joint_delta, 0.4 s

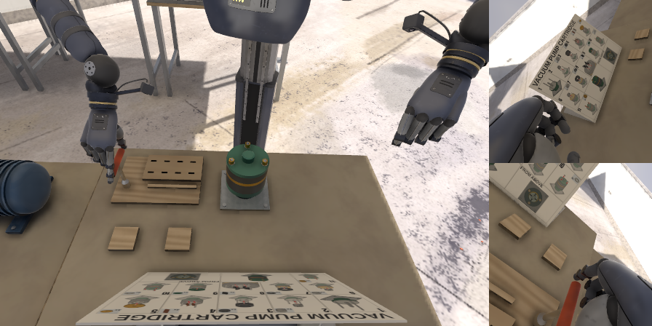R joints 73 64 -107 116 28 -44 67, 488 -251 955, 2 -3 -100, 97 25 2, 72, tips 15 -13 123, 15 106 124, 6 43 74, -10 40 65, -22 39 59. L joints 40 102 -45 125 93 -44 3, 418 370 1150, 1 -1 -100, -91 42 -1, 15, tips 17 -26 106, 17 -68 108, 7 -44 74, -10 -40 66, -21 -39 59. Torso joints 839. Base. Camera 865 143 1490, -65 -11 -75, -23 97 6

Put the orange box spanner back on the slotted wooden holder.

R520512506520528485481499t500500500i500501500m500500500r500500500l500500501 L500500500500500500500501t500501501i500500500m500500500r500501500l500500500 B500500500
